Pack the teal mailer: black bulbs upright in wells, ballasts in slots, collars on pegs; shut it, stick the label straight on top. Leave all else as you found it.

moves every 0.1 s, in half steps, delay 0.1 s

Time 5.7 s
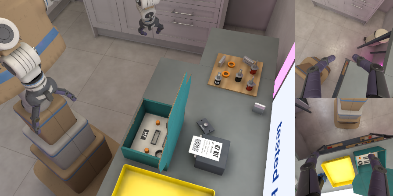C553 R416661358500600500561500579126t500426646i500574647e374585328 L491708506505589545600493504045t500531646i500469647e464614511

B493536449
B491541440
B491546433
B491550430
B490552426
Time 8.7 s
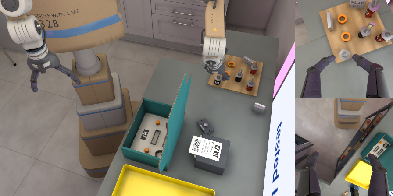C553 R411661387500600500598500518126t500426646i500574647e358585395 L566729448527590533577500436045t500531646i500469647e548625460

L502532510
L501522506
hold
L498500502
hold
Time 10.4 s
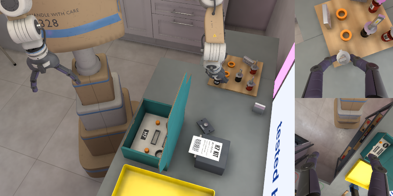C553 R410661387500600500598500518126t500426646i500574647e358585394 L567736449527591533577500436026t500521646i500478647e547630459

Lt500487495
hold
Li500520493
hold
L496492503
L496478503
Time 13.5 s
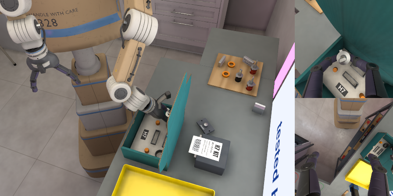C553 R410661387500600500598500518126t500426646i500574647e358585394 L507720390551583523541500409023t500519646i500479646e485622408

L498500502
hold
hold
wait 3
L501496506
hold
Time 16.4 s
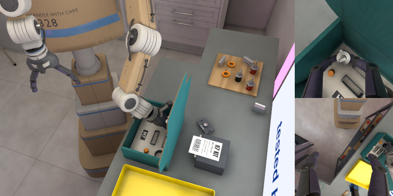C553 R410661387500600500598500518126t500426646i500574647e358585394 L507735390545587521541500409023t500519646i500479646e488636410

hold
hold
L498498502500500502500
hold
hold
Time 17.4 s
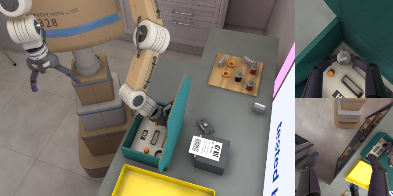C553 R410661387500600500598500518126t500426646i500574647e358585394 L507736390540590519541501409026t500522646i500479646e493634411

L499498504t500506500i500493501
Lt500505500i500492501
Li500496501
Li500499500
Li500501500
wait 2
L498464502t500503500i500497500
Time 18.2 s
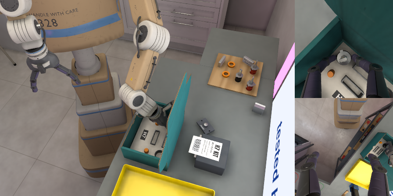C553 R410661387500600500598500518126t500426646i500574647e358585394 L507737390540590519541501409039t500528646i500472647e493634411

L498432502i500497500
L499418504
L498420512500498500500
Re502502500 L493428544496488503500e542438511
L491442579495476507500e565440526
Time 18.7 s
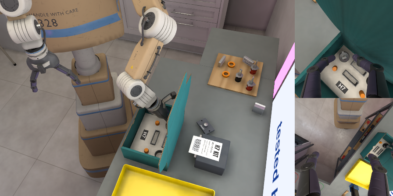C553 R410661387500600500598500518126t500426646i500574647e358585394 L507721391540590518541500409045t500531646i500470647e500622411

L495458606490464512500e588456544
L503474615486454514500e606472561
L516486609483446517500
L525492599479440520500
L533496588477438518500
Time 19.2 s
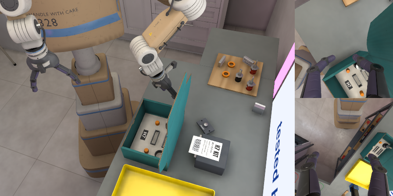C553 R410661387500600500598500518126t500426646i500574647e358585394 L508712416524596517570495429045t500531646i500469647e525611426

L539496579472438517500
L544498568472438513500
L546500557471440509500
L551500548471440507500
L556500543470440505500
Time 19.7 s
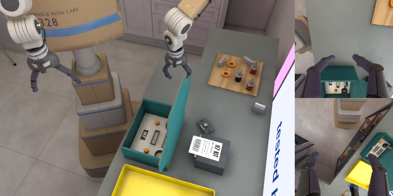C553 R411661387500600500598500518126t500426646i500574647e358585394 L519712435504600499598495479045t500531646i500469647e550616467

L562500542470438501500e486544669
L563500538471438497500e469532643
L566498534472438492500e461522620
L567500527472438490500e457524605
L569500525473438486500e456524578
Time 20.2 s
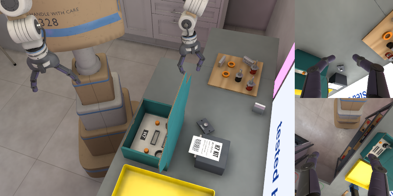C553 R410661387500600500598500518126t500426646i500574647e358585394 L536712444512596475593498537045t500531646i500469647e545626509

L573500522475436484500e463524559
L574500520479438481500e475524535
L576502518481438481500
L579502513484438478500
L581502513488438476500
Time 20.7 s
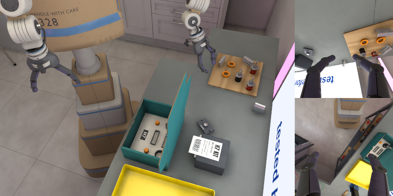C553 R410661387500600500598500518126t500426646i500574647e358585394 L557713450542586471557500583045t500531646i500469647e537632522

L585508512492438475500e552486412
L587512510494442477500e565460366
L568512505497460480500e550454362
L545512503500476488500
L525510504501486494500
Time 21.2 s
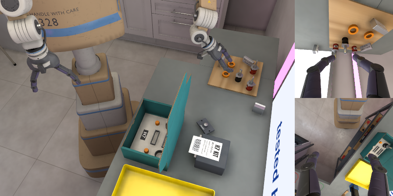C553 R411661387500600500598500518126t500426646i500574647e358585394 L580716453568573494509501600045t500531646i500469647e549627498

L515506504501490496500
L507504505
L504502501500498500500
L502498502500498500500
hold
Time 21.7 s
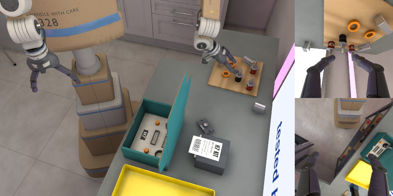C553 R410661387500600500598500518126t500426646i500574647e358585394 L585719453571570500500500600045t500531646i500469647e551624486

hold
hold
hold
L496498501
hold
L496496501
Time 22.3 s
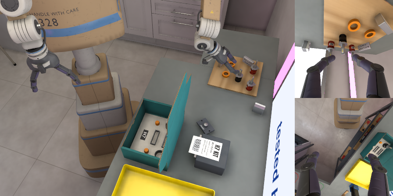C553 R410661387500600500598500518126t500426646i500574647e358585394 L585719453571571500500500600045t500531646i500469647e551624485

hold
hold
hold
L506514499e499504484
L513534496e499512468
L516542497e498518466
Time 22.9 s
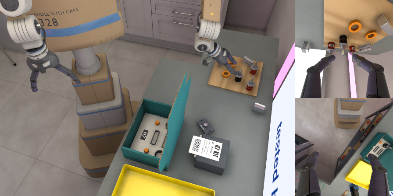C553 R410661387500600500598500518126t500426646i500574647e358585394 L586722453571570500500500600045t500531646i500469647e551624484

L514540498e499518470
L512536502e498518474
L512534502e496522476
L510528500e497518482
L507520503e496518487
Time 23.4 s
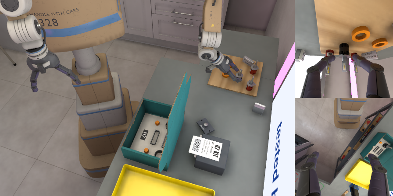C553 R410661387500600500598500518126t500426646i500574647e358585394 L591733452571570500500500600045t500531646i500469647e550629475

L502510502
hold
L498496502
hold
Lt500495500i500505500
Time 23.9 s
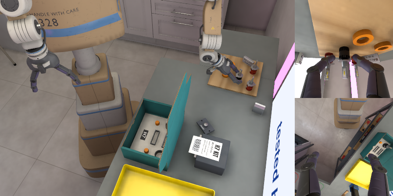C553 R410661387500600500598500518126t500426646i500574647e358585394 L592736452571571500500500600045t500531646i500469647e550631474

hold
Lt500495500i500505500
Lt500495500i500505500
Lt500495500i500505500
Lt500495500i500505500
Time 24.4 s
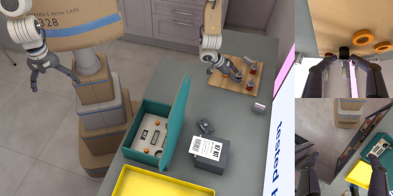C553 R410661387500600500598500518126t500426646i500574647e358585394 L592736452571571500500500600032t500524646i500476647e550631474

Lt500495500i500505500
Lt500499500i500502500
Lt500495498i500509497
Lt500490496i500516494
Lt500487495i500520492
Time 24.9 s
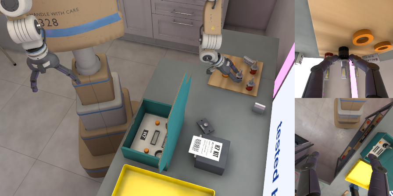C553 R410661387500600500598500518126t500426646i500574647e358585394 L592736452571571500500500600026t500521646i500479647e550631474

hold
Lt500487495i500519493
hold
hold
L496480503
L492464501500502502500
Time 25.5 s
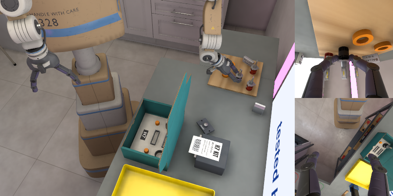C553 R410661387500600500598500518126t500426646i500574647e358585394 L592735452571571500500500600024t500520646i500480646e550631474

L471450495498506512500
L443440489498512523500
L422440485497520529500
L410446481495524531500e492476574
L399452476493524534500e491480556
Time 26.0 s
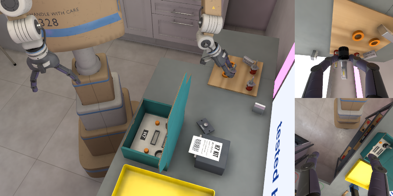C553 R410661387500600500598500518126t500426646i500574647e358585394 L578722449557582492511503599024t500520646i500480646e550624491

L396456473493526532500
L396462471491526530500
L395464469490526526500
L396468463489528522500
L398472458489528520500
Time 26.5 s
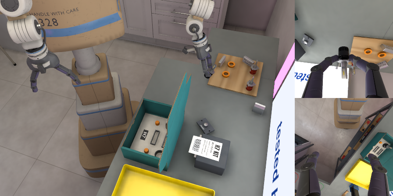C553 R410661387500600500598500518126t500426646i500574647e358585394 L551713441530592474532516594024t500520646i500480646e548620503

L399476452490528516500
L402480447490528512500
L403482439489530508500
L410484434488528504500
L415488427490528500500
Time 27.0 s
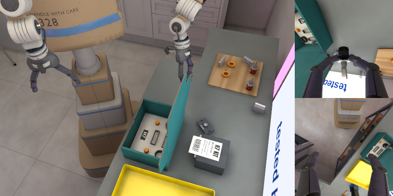C553 R410661387500600500598500518126t500426646i500574647e358585394 L525708426512591460553528580024t500520646i500480646e550621493

L420492422491528497500
L427496415493526493500e486510368
L435500412494524489500
L441502404495526485500
L449506401497524482500
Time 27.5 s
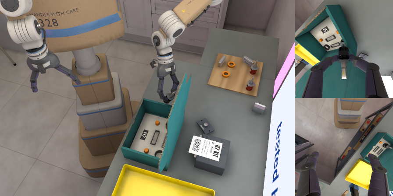C553 R410661387500600500598500518126t500426646i500574647e358585394 L505708402506588452572529563024t500520646i500480646e548625461

L457510402497522480500
L463514397498522478500
L471518397500520478500e433506416
L477520400500516478500
L485520409501514480500
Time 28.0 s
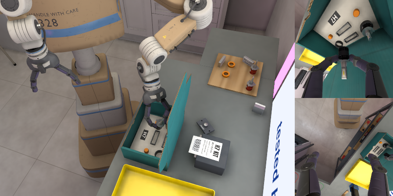C553 R410661387500600500598500518126t500426646i500574647e358585394 L496712374513586450588513546024t500520646i500480646e532627433

L491524422501512482500
L497522448500508486500
L499518470499504492500
L501514484499502494500
L500508490
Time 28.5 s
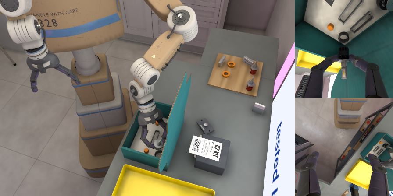C553 R410661387500600500598500518126t500426646i500574647e358585394 L495719357520584450592502540024t500520646i500480646e519631422

L497504496500502498500
L498500498
L498498500
hold
hold
L498496502
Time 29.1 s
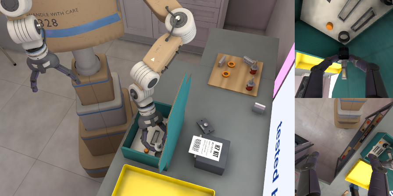C553 R410661387500600500598500518126t500426646i500574647e358585394 L495721356521584450592500539024t500520646i500480646e517632421

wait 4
L498518502502500498500
L500538502
L498542502
L499532504
L499524504
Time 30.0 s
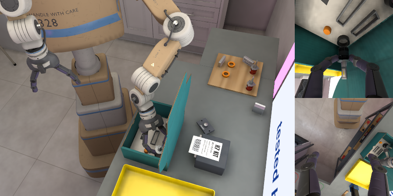C553 R410661387500600500598500518126t500426646i500574647e358585394 L495727356522584451592499539024t500520646i500480646e516637421

L498516502
L499508496
L501504494
L500504498495500497500e491502495
L497506505489500496500
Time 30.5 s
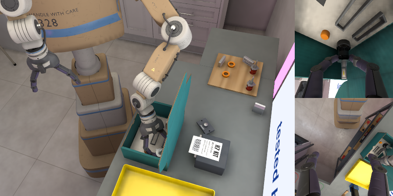C553 R410661387500600500598500518126t500426646i500574647e358585394 L496732355522584450592499539024t500520646i500480646e514640421

L493506509485500494500
L496508511483500493500
L494510511483500493500
L495508509485500492500
L495504507489500496500
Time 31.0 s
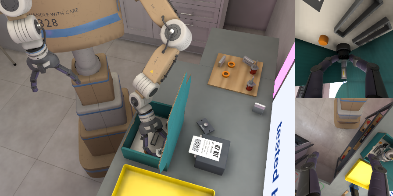C553 R410661387500600500598500518126t500426646i500574647e358585394 L495735356526576440592499539024t500520646i500480646e514643422

hold
hold
hold
Lt500493498i500509497
Lt500501500i500501500
Lt500502500i500498500
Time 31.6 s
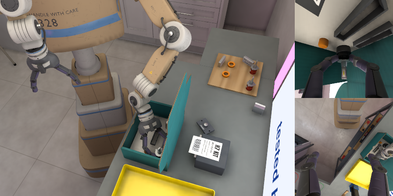C553 R410661387500600500598500518126t500426646i500574647e358585394 L495736357527572437592499539024t500520646i500480646e514644422

Lt500504500i500496500
Lt500505500i500494500
Lt500505500
hold
hold
